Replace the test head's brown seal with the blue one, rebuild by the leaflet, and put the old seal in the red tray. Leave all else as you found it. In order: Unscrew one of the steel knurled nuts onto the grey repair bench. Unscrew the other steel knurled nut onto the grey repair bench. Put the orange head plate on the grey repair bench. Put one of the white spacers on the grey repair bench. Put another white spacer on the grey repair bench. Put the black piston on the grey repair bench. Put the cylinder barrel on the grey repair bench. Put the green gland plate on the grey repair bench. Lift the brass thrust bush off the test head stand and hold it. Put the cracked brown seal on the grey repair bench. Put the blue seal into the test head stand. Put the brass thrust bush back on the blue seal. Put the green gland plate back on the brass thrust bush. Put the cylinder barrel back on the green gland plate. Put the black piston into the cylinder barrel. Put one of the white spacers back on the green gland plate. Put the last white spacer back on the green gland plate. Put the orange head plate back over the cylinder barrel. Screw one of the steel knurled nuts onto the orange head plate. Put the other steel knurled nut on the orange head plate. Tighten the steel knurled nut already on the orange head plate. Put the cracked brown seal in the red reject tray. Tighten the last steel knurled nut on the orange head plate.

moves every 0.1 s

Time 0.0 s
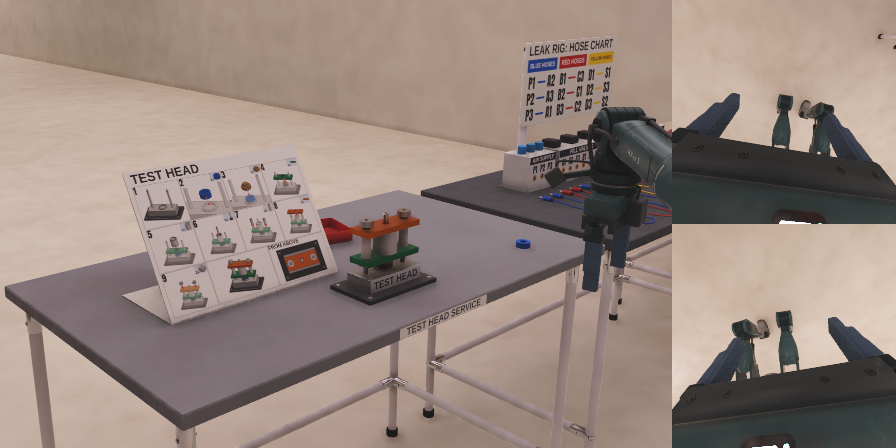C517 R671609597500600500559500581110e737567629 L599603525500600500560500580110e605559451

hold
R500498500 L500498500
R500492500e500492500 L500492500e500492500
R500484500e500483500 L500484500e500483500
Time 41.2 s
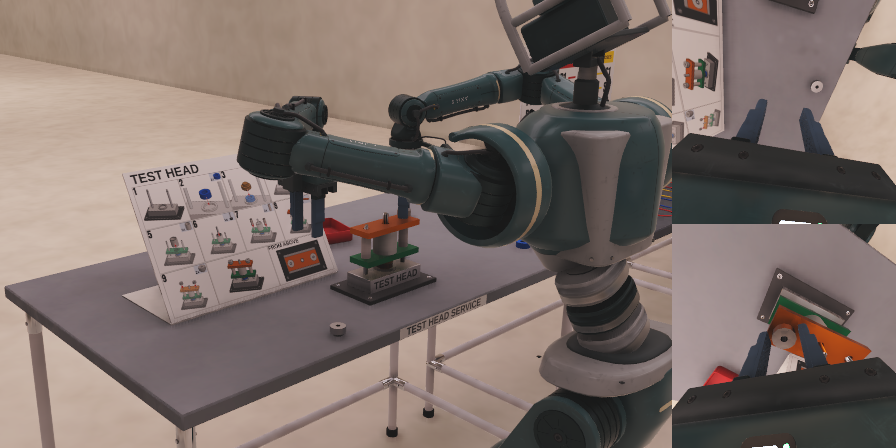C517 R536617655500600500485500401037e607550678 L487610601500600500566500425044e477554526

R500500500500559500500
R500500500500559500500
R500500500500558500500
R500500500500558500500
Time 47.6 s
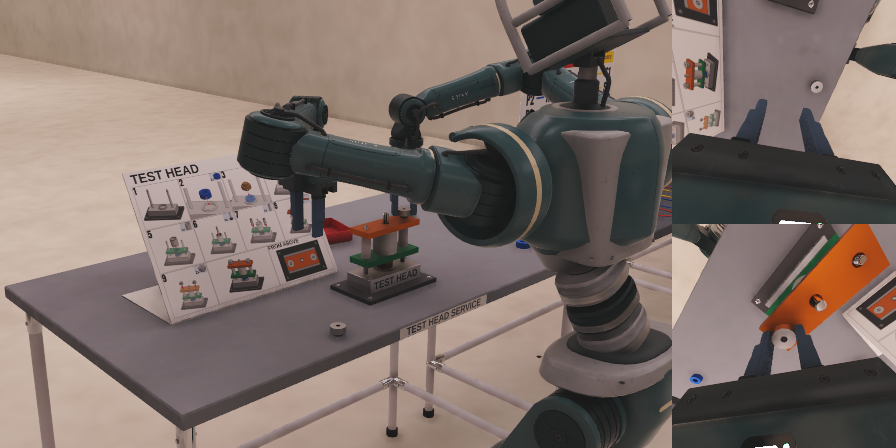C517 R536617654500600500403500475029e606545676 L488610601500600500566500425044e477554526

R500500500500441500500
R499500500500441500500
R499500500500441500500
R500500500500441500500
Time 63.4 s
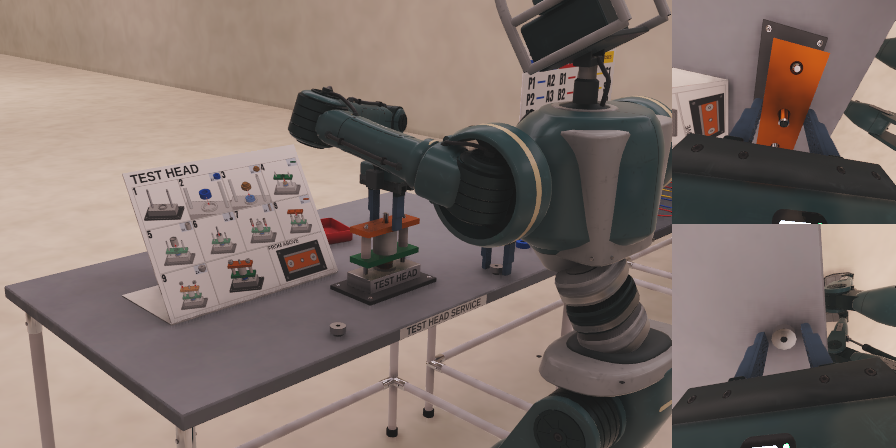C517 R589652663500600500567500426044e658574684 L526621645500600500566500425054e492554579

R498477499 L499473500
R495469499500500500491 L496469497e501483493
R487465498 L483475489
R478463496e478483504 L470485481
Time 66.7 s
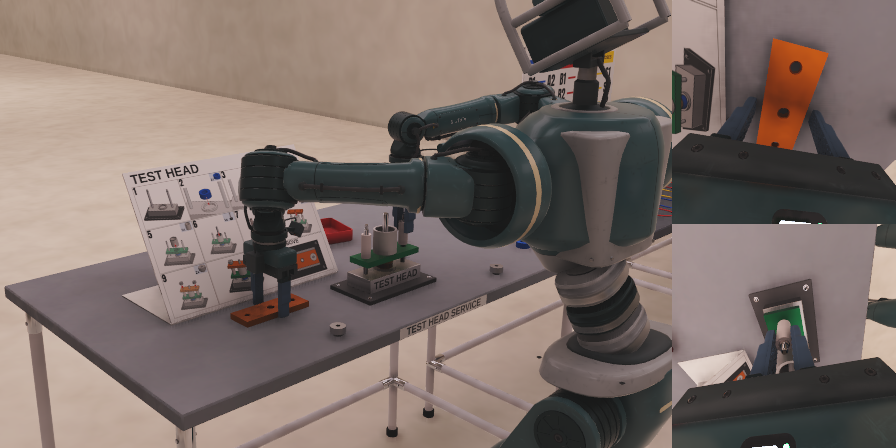C517 R536625655500600500567500426019e607563680 L469651610500600500566500425070e475570540

R500469500 L502477501
R500465500 L506471504500500500465
R500465500e502480497 L512466508
R508472503 L519466511
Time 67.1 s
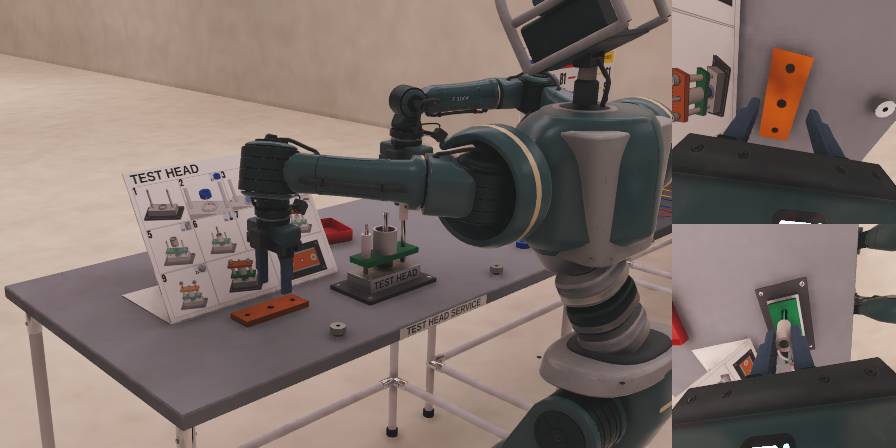C517 R537611655500600500567500426019e608556679 L472639612500600500566500425057e475565539

R523482507 L524468514
R536494512 L527471516e503485513
R544503514 L529474517e504485517
R548509515 L530477518e505486519
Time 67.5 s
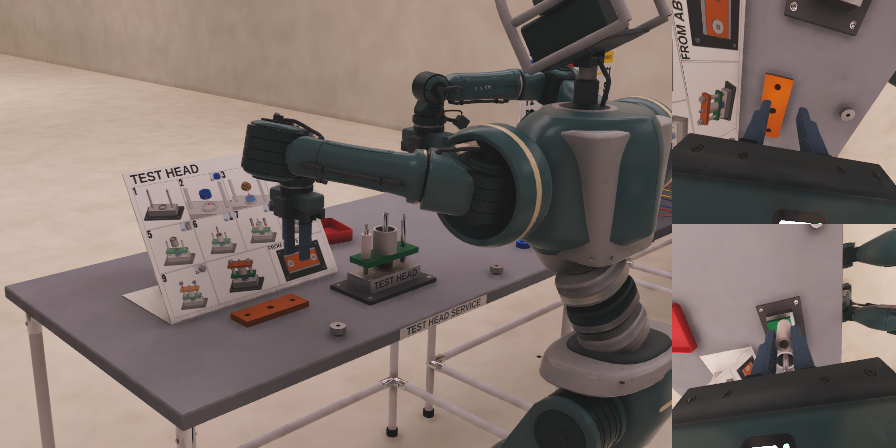C517 R551607659499600501567501426019e622554684 L484626618500600500567501425035e476559544

R548513515 L531479519e506488522
R547517515 L532481519e507489523
R546519515 L534483519e508490524
R545521515 L534485520e509491525
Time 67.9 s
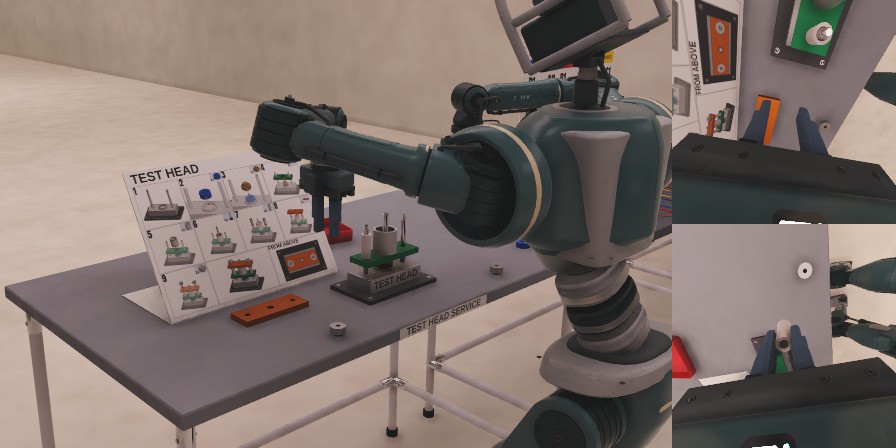C517 R572614665499600500567501426019e644559686 L498617626499600500566500425035e480554554

R544523514 L535488520e510492525
R543526514 L534492520e511495526
R541529513 L530498519e512495525
R536534511 L523507514e508501518
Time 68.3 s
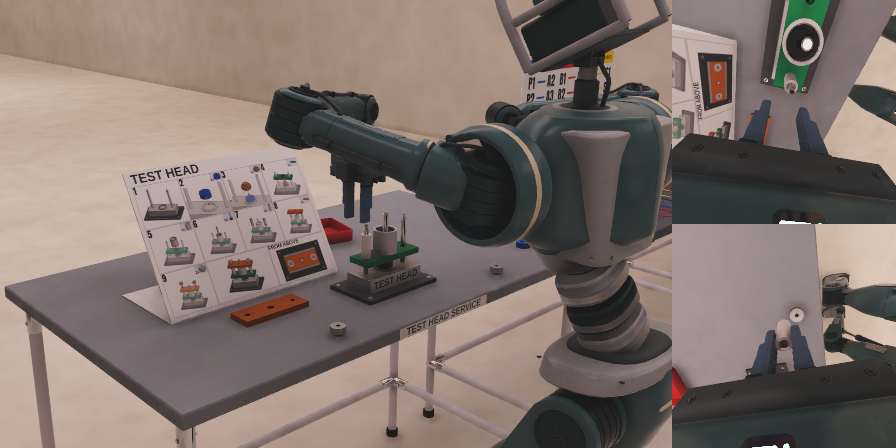C517 R589623671499600500567501426019e665566682 L511614634499600500566500425035e485551565

R531539510 L512518507e503508511
R522538507 L504524502e500511506
R512534504 L501524500e499512504
R505526502 L500520500e499510503
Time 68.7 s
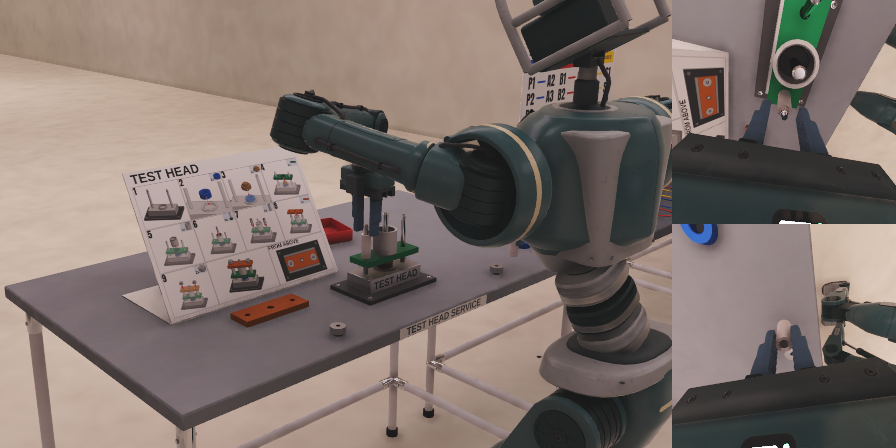C517 R601642674500600500567500426019e674571678 L516623636500600500566500425035e486555569

R502517500 L499516500e499507501
R500510500 L499510499
L500504499
hold
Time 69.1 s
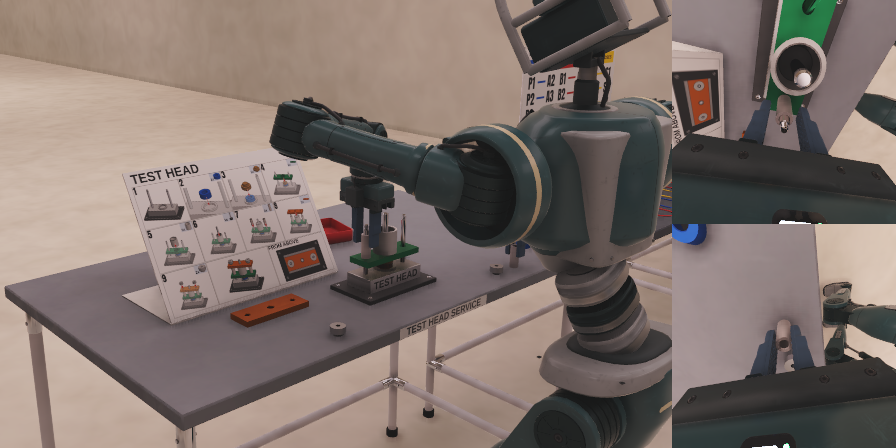C517 R601646674500600500567500426019e674573678 L516627636500600500566500425035e485557569

hold
R500501500500500500516 L500500501500500500465
hold
L500500500
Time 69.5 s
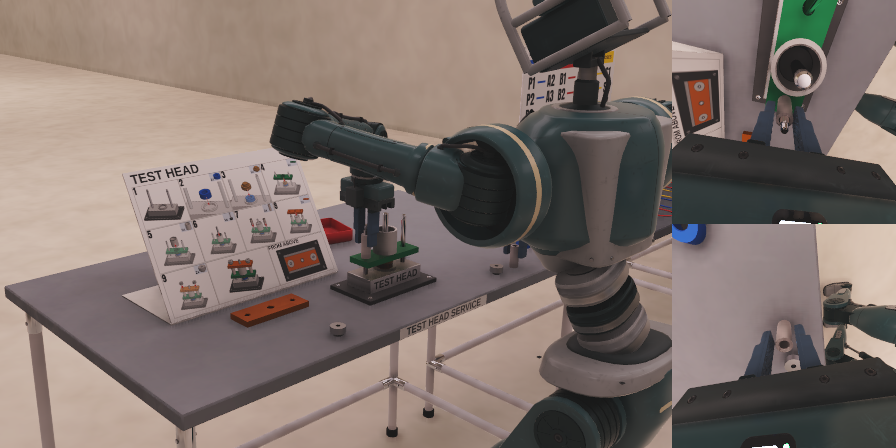C517 R601647675500600500567500426033e674573678 L516628636500600500566500425020e485557570

hold
hold
hold
R500496500 L500495500
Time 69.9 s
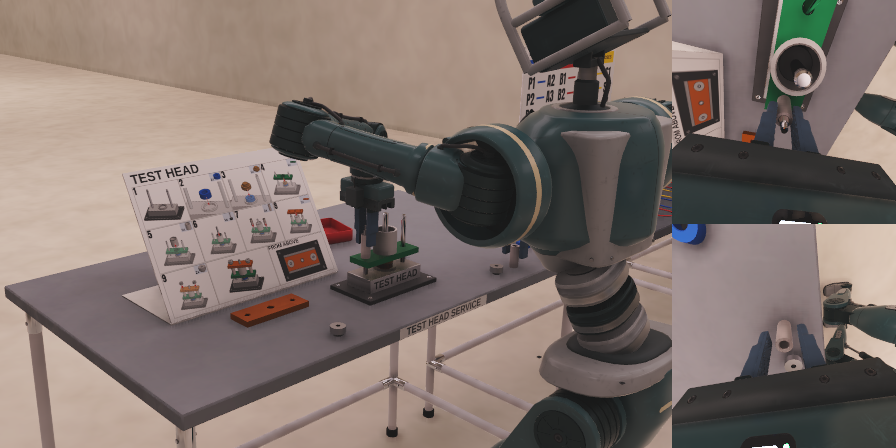C517 R601647674500600500567500426035e674573678 L516627636500600500566500425019e485557569

R500489500 L500487500
R498478499 L500478500
R495468498 L500470500
R487464495500500500493 L499466500
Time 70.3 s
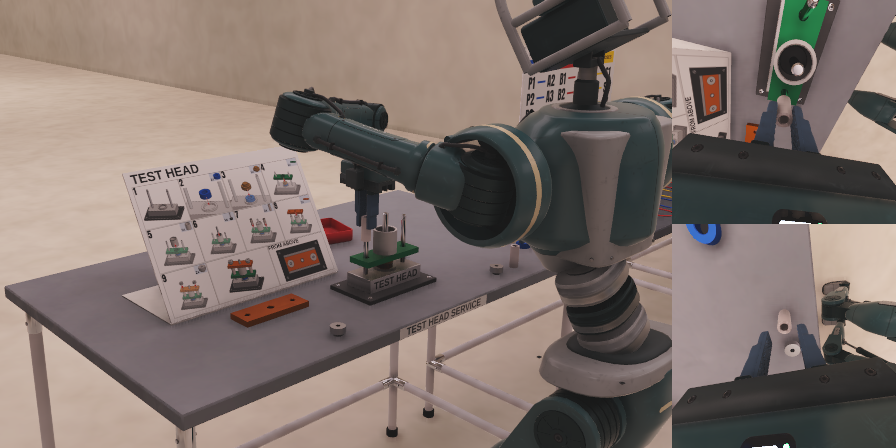C517 R600638674499600500567501426035e674571678 L516618636500600500566501425019e486553568

R476464491 L499465500e503482496
R467468487 L496472492e500483489
R462473485 L491483477
R460477484e455485512 L485494464
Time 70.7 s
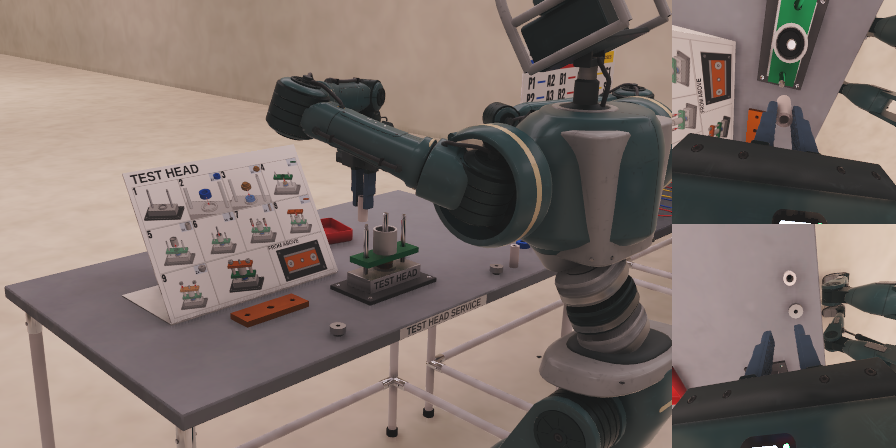C517 R585622668500600500567501426028e661565683 L513606630499600500566501425019e485547562

R458479483e453485509 L482503457
R457482483e450486505 L481510454
R457485482e451488502 L481513454
R457486482e451489498 L481515455
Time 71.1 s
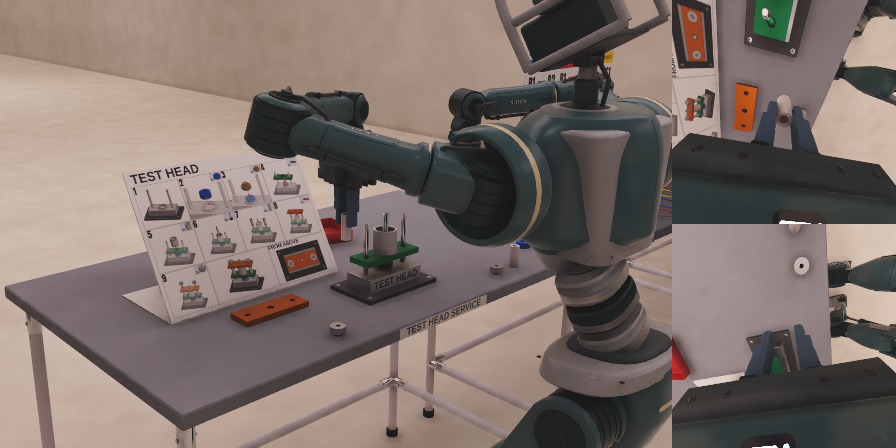C517 R566614661500600500567500426028e639559686 L504610610500600501566501425019e478550542

R456488482e452491495 L482518455
R456489482e454492492 L482522456
R455491482e455493489 L482524457
R455493482 L483526459
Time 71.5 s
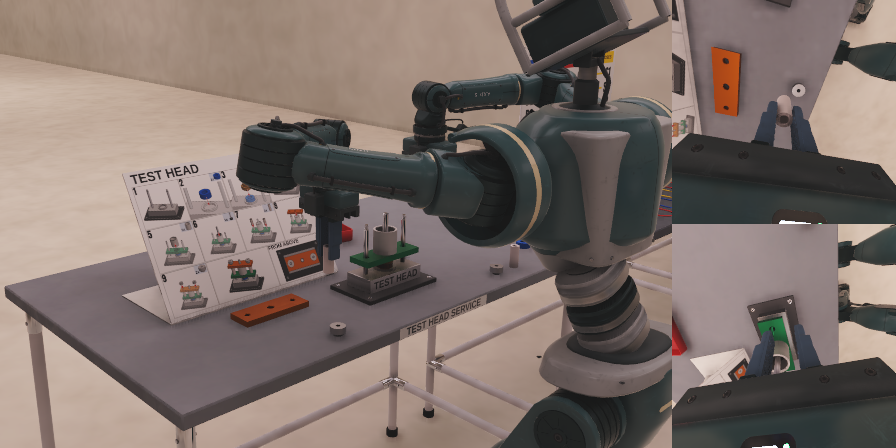C517 R546610653500600500567500426028e618555683 L496620590500600501566501425019e477557520

R455495482 L484529461
R457500483 L485534465
R462506485 L487538470
R473513490 L491538478
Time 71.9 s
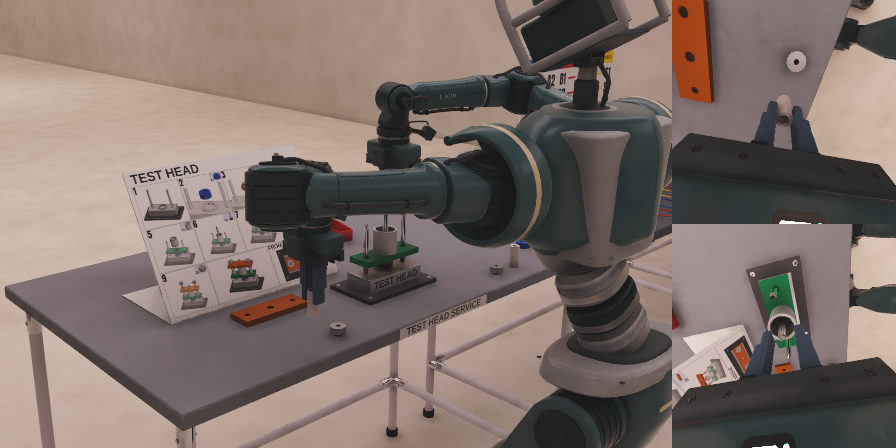C517 R528611646500600500567500426028e599555675 L490636576500600500566500425019e480566504

R488521496 L495533488
R497523500 L498526496
R500519500 L500518499
R500512500 L500509500
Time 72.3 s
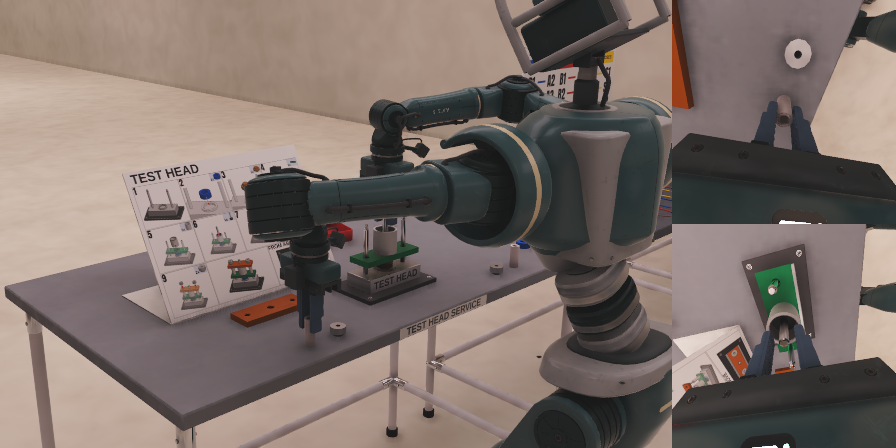C517 R526619645500600500567500426028e596560674 L489646574500600500566500425019e481570502

L500503500
hold
hold
hold
R500500500500500500472 L500501500500500500516
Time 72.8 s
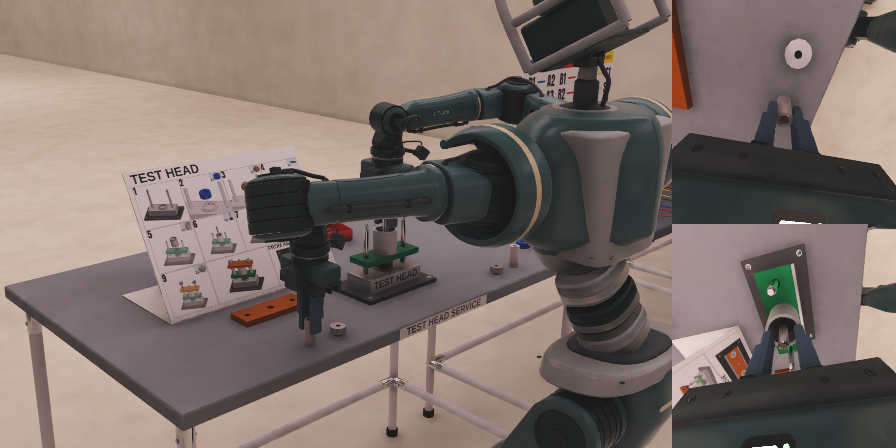C517 R526620645500600500567500426028e596561674 L489647574500600500566500425019e481570502

hold
hold
hold
hold
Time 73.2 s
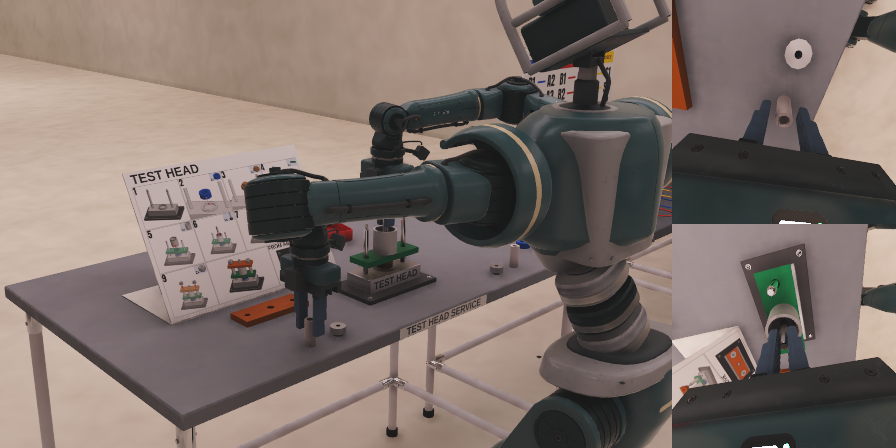C517 R526620645500600500567500426011e596561674 L489647574500600500566500425035e481570503

hold
R500496500 L500495500
R500489500 L500488500
R500479500 L501478502e501493499
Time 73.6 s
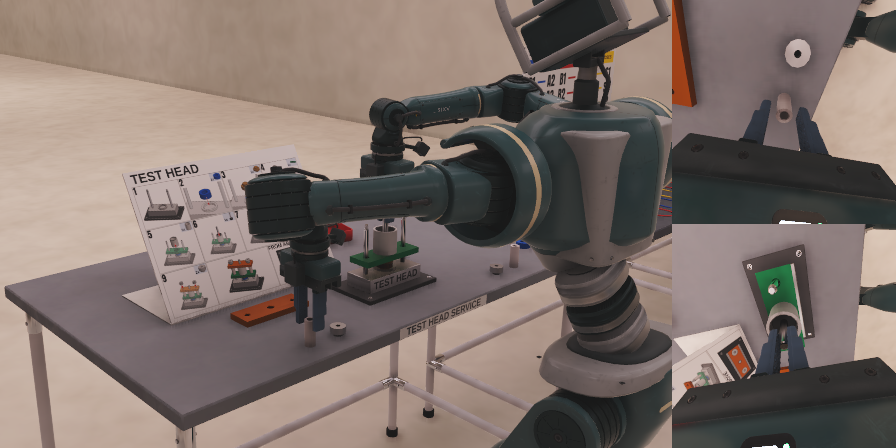C517 R526617645500600500567501426011e596559674 L489643574500600500566500425035e481570502

R500471500 L503467506e500490503
R500468501 L508463515500500500530e496486512
R501467500 L513466526
R507472505 L517470535
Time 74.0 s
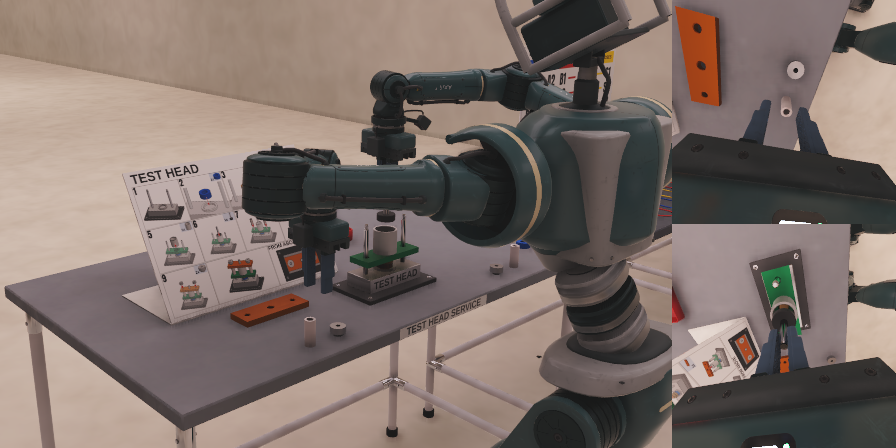C517 R526604645500600500567501426011e596553673 L493629581499600500566501425035e479564507

R519482513 L520475540
R530493521 L522479542
R537502526 L522482543e496483549
R540509527 L522485543e500483549
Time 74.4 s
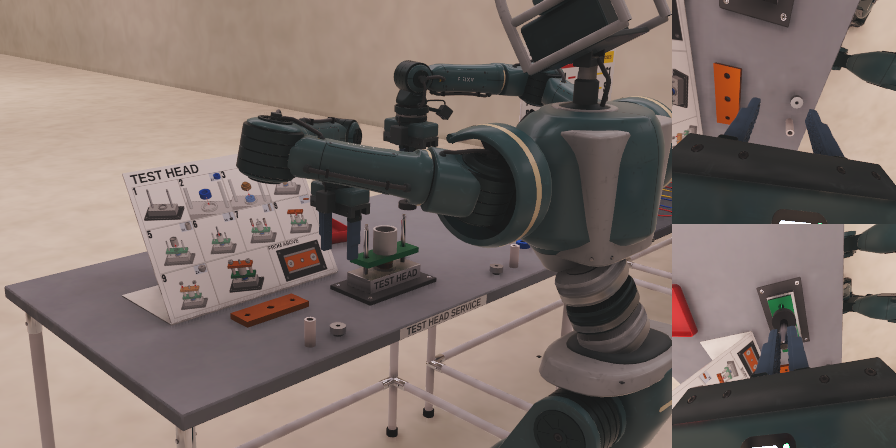C517 R541601655499600501567501426011e609552679 L503619601499600500566500425065e476556529

R540514527 L522486544e504486550
R539517527e543509513 L522488545e507489550
R538520526e542510510 L522490545e510491548
R537523525e541512508 L522492545e513493547
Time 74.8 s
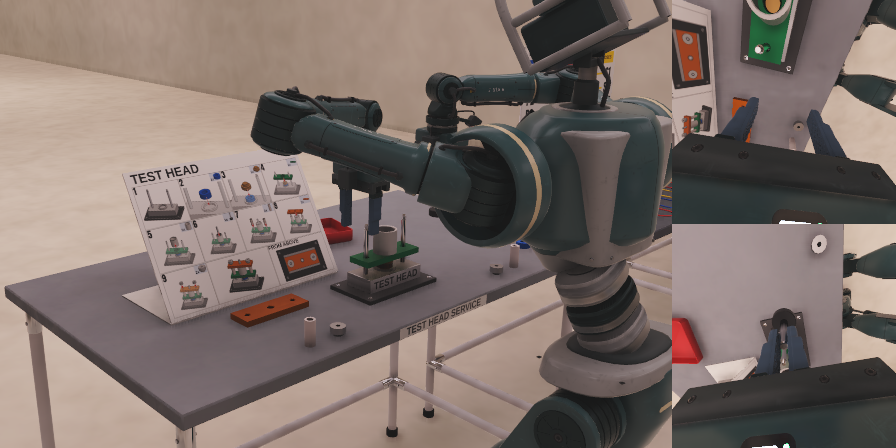C517 R558609666499600500567501426011e628556685 L513614621499600500566500425065e480551551

R536525524 L523494545e516496546
R534527523 L523496545e519498545
R532531522 L522500544e522501544
R528535519 L519507538e519505535
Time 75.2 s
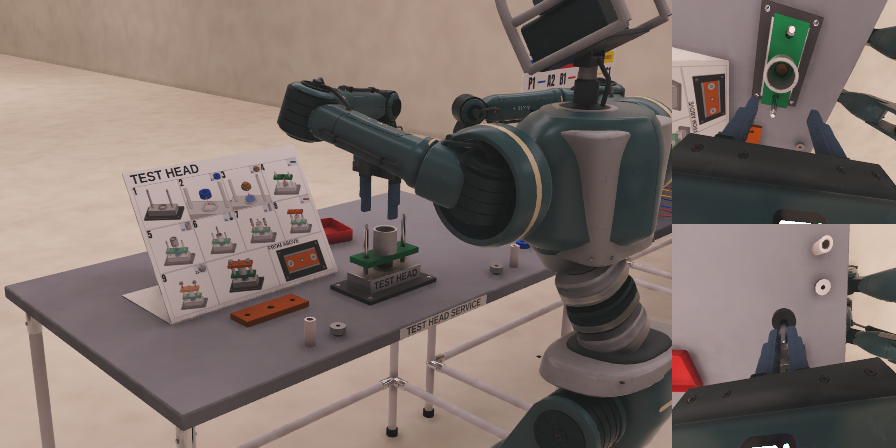C517 R573622676499600500567500426011e646563686 L524613640500600499566500425065e488550572

R524539516 L513515526e513509524
R517538511 L506523514e506512514
R509532505 L501529505e501514507
R503524502 L500528500e499513503
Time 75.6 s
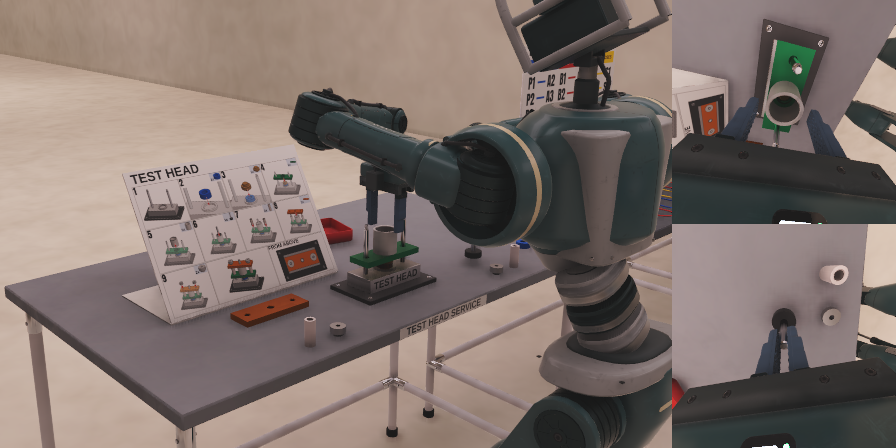C517 R579638680500600500567500426011e653569686 L526623646500600500566500425065e492555580

R501516501 L500521499
R500509500 L500512500
L500505500
hold
